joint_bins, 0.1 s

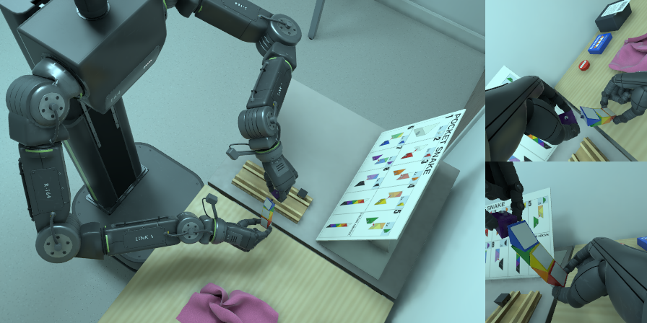R joints 26 37 -56 96 -13 -16 116, 552 -48 93, 28 81 -52, 95 -19 23, 10, tips 13 23 104, 13 54 105, 5 38 53, -9 36 47, -18 35 43. L joints 64 26 -73 105 35 -76 57, 542 1 192, 7 -4 -100, -95 32 -8, 9, tips 13 -25 104, 13 -55 105, 5 -37 53, -9 -35 47, -18 -35 43. Torso joints 777. Base. Camera 700 -488 1292, -22 41 -88, 83 55 5

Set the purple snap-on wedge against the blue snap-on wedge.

128 128 128 128 128 128 128 0 128 128 128 128 128 128 128 128 128 128 128 128 128 128 128 127 127 128 128 127 129 129 0 128 128 128 128 128 128 128 128 128 128 128 128 128 128 128 128 128 128 128
